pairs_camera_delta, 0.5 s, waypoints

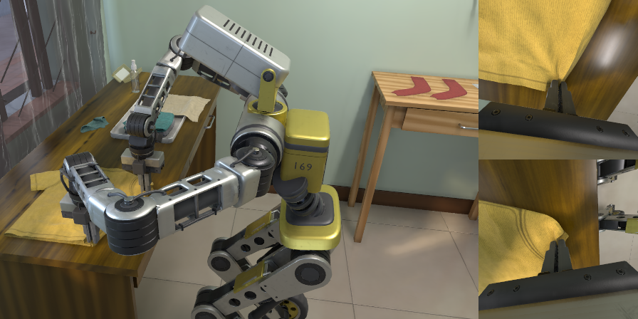R -278 86 1226, -4 86 51, 99 10 -9, 3. L -366 195 1036, -4 86 52, 99 10 -8, 4. Base. Camera 1484, 5 -86 -51

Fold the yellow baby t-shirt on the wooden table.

R: position x=+28 y=+2 z=-3 rotation rx=-0.3 ry=-0.4 rz=+0.1 grip=-2 | L: position x=+28 y=+2 z=-4 rotation rx=+0.0 ry=-0.2 rz=-0.1 grip=-1 | base forward=+0 left=+0 turn_left=+0.0
